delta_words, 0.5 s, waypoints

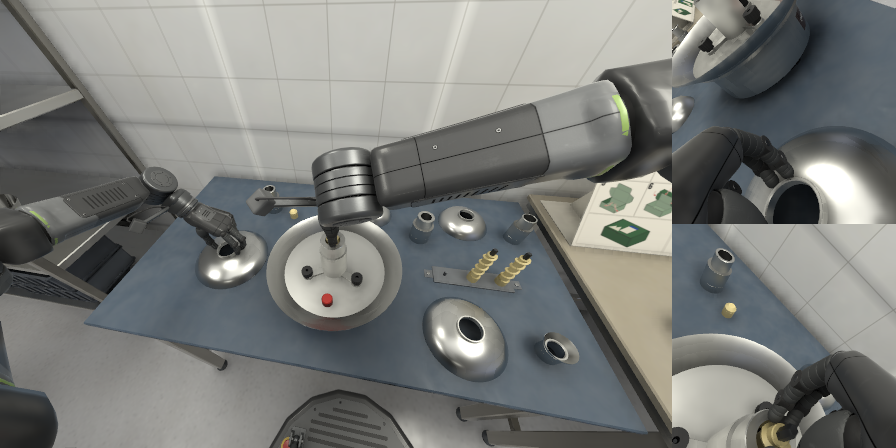R -16 349 290, -1 100 -1, -7 1 100, 19, tips 15 30 124, 23 63 125, 6 64 124, -10 43 56, -22 42 51. L -324 508 384, 2 100 0, -98 2 18, 59, tips 15 -10 124, 24 -83 126, 6 -84 125, -10 -40 66, -22 -39 59. Base. Head 10 39. Camera 557, -2 74 68, 100 2 0

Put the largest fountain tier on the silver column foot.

R right 0 tipaway 0 open 4t500498500i500502500m500502500r500499500l500500500 L right 0 tipaway 0 close 18t501499501i499502500m500508501r500500500l500500500 B500500500
